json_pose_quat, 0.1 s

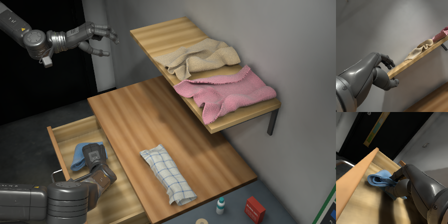R 483 24 709, 6 54 -84, 8 83 55, 5, tips 20 34 125, 24 55 127, 6 54 126, -10 43 56, -22 42 51. L 630 75 1126, 79 -21 -57, -55 15 -82, 40, tips 15 -19 124, 24 -75 125, 6 -75 125, -10 -40 66, -21 -39 59. Base. Camera 348 -911 1771, 32 66 -68, 89 -45 -1
{"right": {"position": [0.483, 0.024, 0.709], "rotation": [0.019, 0.046, 0.957, 0.285], "gripper": 0.005, "thumb": [0.020, 0.034, 0.125], "index": [0.024, 0.055, 0.127], "middle": [0.006, 0.054, 0.126], "ring": [-0.010, 0.043, 0.056], "little": [-0.022, 0.042, 0.051]}, "left": {"position": [0.630, 0.075, 1.126], "rotation": [0.284, -0.541, 0.703, -0.364], "gripper": 0.040, "thumb": [0.015, -0.019, 0.124], "index": [0.024, -0.075, 0.125], "middle": [0.006, -0.075, 0.125], "ring": [-0.010, -0.040, 0.066], "little": [-0.021, -0.039, 0.059]}, "base": [0.000, 0.000, 0.000]}

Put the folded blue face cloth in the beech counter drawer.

{"right": {"position": [0.483, 0.030, 0.709], "gripper": 0.000, "thumb": [0.018, 0.059, 0.116], "index": [0.021, 0.040, 0.121], "middle": [0.006, 0.043, 0.120], "ring": [-0.010, 0.042, 0.056], "little": [-0.021, 0.041, 0.051]}, "left": {"ring": [-0.010, -0.040, 0.065]}}
